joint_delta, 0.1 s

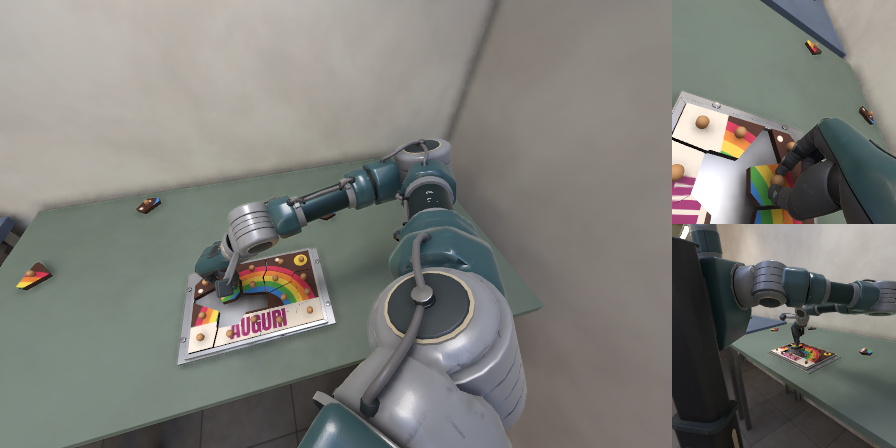R joints 58 68 -77 126 48 -52 39, 461 -155 52, 1 1 -100, 88 47 1, 3, tips 15 34 125, 16 58 126, 6 45 64, -10 41 58, -22 41 52. Torso joints 713. Base. Head -55 49. Camera 97 -69 581, 38 -54 -75, -82 -57 0

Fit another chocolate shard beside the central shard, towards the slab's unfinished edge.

R489508502503480519513497t501510497i502491497m500500500r500500500l501500500 B500500500
